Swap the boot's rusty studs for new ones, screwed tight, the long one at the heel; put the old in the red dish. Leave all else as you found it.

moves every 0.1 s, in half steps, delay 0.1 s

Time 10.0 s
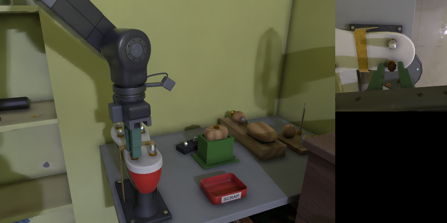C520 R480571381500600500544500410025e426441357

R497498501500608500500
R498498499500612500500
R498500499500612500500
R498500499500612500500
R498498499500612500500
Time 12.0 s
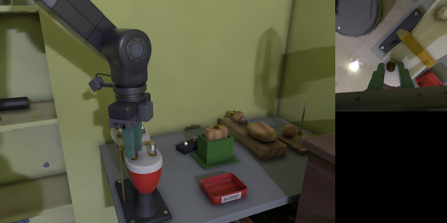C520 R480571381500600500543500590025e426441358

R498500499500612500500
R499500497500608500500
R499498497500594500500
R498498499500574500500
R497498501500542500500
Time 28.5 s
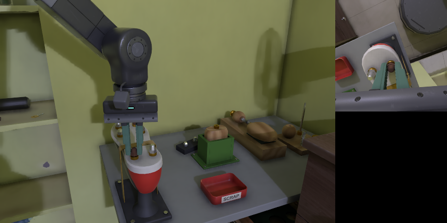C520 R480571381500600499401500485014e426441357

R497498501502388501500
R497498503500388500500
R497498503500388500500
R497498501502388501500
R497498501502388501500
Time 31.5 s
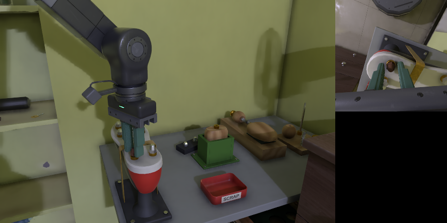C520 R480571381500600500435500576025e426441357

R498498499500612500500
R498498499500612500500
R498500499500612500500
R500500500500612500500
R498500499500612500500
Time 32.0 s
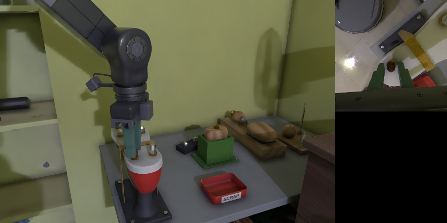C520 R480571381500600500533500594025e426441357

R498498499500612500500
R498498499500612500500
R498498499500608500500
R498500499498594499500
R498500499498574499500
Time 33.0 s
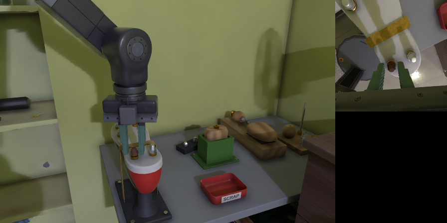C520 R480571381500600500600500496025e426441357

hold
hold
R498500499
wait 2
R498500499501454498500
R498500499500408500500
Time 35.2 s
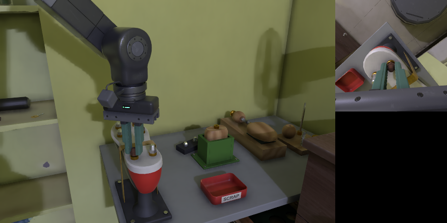C520 R480570381500600500401500516014e426441357

R497496501500388500500
R497496501502388501500
R497496501502388501500
R497496501500388500500
R497496501500388500500
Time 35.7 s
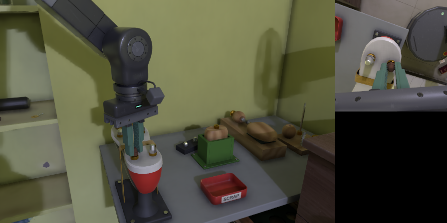C520 R480570381500600500436500423014e426441357

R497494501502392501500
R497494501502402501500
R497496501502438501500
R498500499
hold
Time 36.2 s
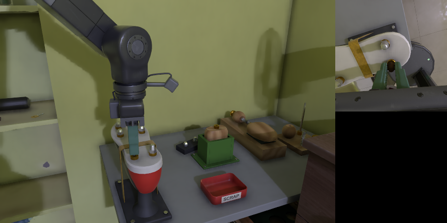C520 R480570381500600500518500402014e426440357

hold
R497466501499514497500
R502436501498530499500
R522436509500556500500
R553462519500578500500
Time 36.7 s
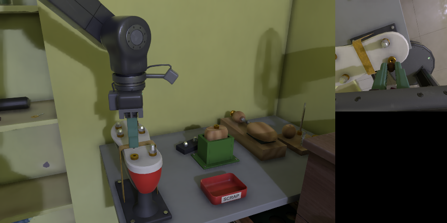C520 R480563381500600500509500400015e422438354

R576498530500584500500
R589530536500580500500
R594546535500574500500
R594546535501572498500
R592546534501572498500
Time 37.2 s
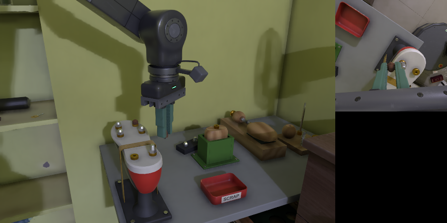C520 R500564389499600500441499419014e436445361

R592546534501572498500
R592546534501570498500
R592546534501570498500
R589546536500572500500
R587550535500572500500
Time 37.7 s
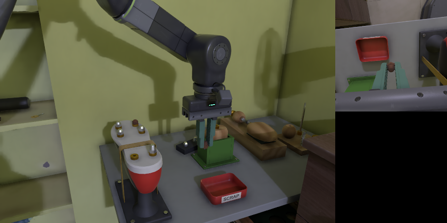C520 R525577399500600500404500473014e456462372

R579558529499570497500
R564566523499566497500
R535562514501552498500
R510550506501534498500
R497526501501516498500
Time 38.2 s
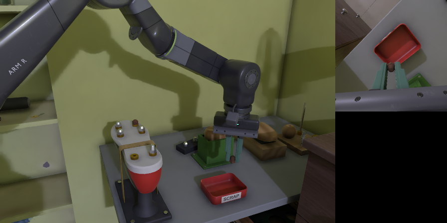C520 R544593406499600499406499533014e472482380

hold
hold
hold
R496520499
R495544496
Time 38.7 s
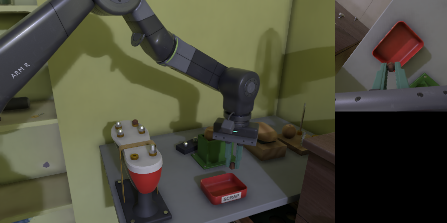C520 R544597406500600500408500540014e473484380

R493562495
R493560497
R494550498
R496532499501500498510
R496516499501500498509
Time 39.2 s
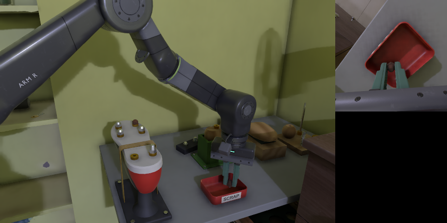C520 R543612405500600500408500539014e476492383

hold
hold
hold
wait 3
R498468499500498500500
R498436499500496500500
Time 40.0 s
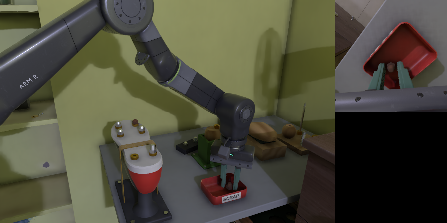C520 R543613405500600500408500539023e477493383

R498410499500490500500
R496402499500482500500
R497396503500478500500
R496398511500474500509
R490410537500470500500
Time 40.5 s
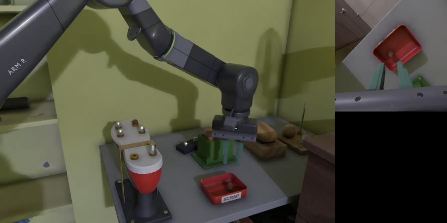C520 R543591405500600500404500528023e470480379

R482428562499466502500
R477456584499468502500
R475480595500472500500
R473496599500474500500
R473498599500474500500
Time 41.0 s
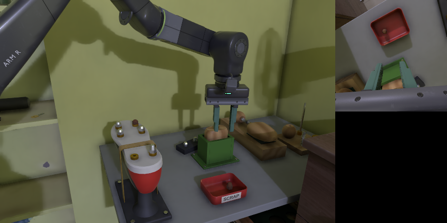C520 R538575423500600500400500500032e463477385

R473498599500474500500
R473498601501474498500
R473500601503474499500
R473500599502474501500
R474506597500474500500
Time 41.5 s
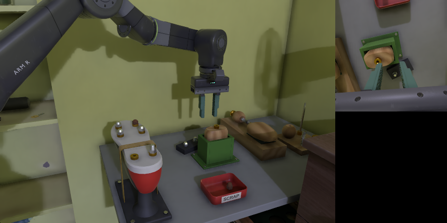C520 R531575450500600500403500476032e460487399

R475516595500472500500
R479540580502470501500
R483568558503470499500
R490586530501472498500
R496586511500476500500
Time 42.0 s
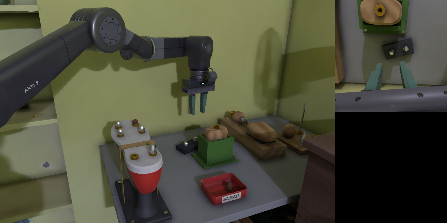C520 R526584472500600500413500451032e458507412

R500572500502484501500
R501550498503488499500
R499524497
hold
R498498499500500500500
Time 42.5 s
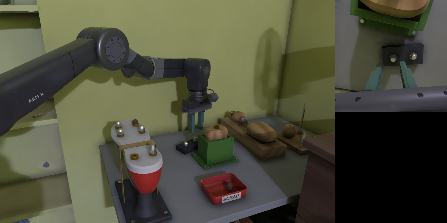C520 R525601474500600500421500439032e459516414

R498498499
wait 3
R499498497
hold
hold
R497498497
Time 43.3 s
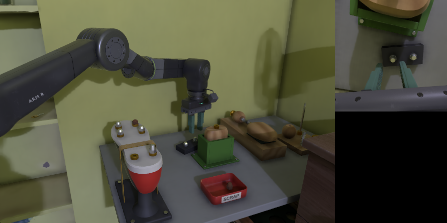C520 R526601474500600500421500439032e459516414

hold
hold
R498520495500502500500
R495542491
R495548491500502500500
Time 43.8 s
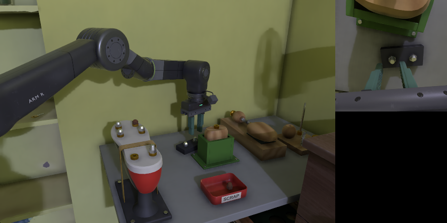C520 R525604473500600500420500440032e459516414

R497536497
R498518499
R498504499
hold
R499498497500500500474
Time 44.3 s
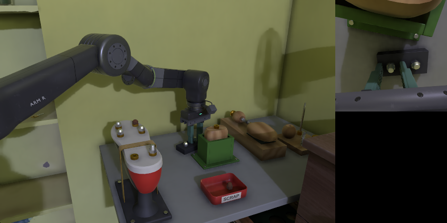C520 R525611473500600500420500440032e460520415

hold
hold
hold
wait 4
R498466499500494500500
R498430499500488500500
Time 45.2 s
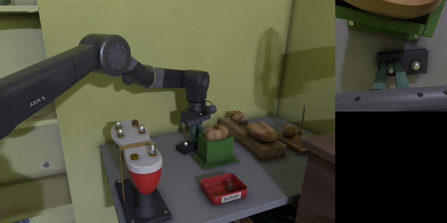C520 R525611473500600500420500440014e460520415

R496402499500478500500
R495396491500470500500
R486398475500464500500
R476408452500460500500
R464430429500460500500
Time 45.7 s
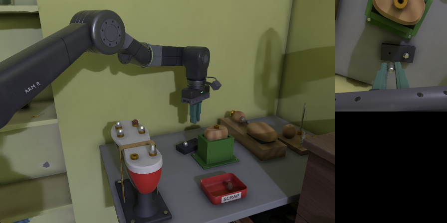C520 R524588471500600500435500424014e457503411

R455454413500462500500
R452470405500464500500
R451476401499466502500
R451478401497466501500
R449478402498466499500
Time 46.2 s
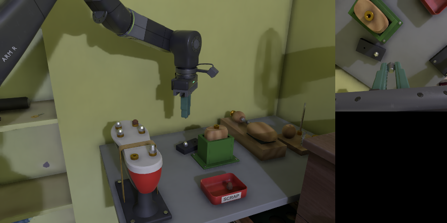C520 R513575448500600501466501406014e449473396

R449476402500466500500
R451476401500466500500
R451478401497466501500
R451478403497466501500
R451478403500468500500
